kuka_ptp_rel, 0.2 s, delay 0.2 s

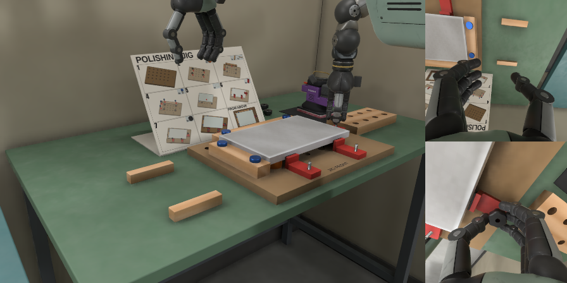R joints 95 35 -124 110 -59 -6 -153, 454 -187 73, 0 0 -100, 70 -71 0, 25, tips 0 -19 145, 23 14 145, 0 23 147, -23 13 145. L joints 139 67 -128 134 -84 18 72, 381 333 304, 0 0 -100, -19 98 0, 54, tips 0 37 145, 23 -35 146, 0 -35 146, -23 -35 146. Torso joints 871. Base. Camera -336 654 405, 83 -43 -36, -45 -89 0

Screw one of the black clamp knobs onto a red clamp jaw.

R: PTP_REL {A1 0.12, A2 0.21, A3 -0.02, A4 0.13, A5 -0.05, A6 0.04, A7 -0.10}
R: GRIP(10.0)
R: SET_thumb({thumb_x 0.0, thumb_y -1.1, thumb_z 0.9})
L: GRIP(54.4)
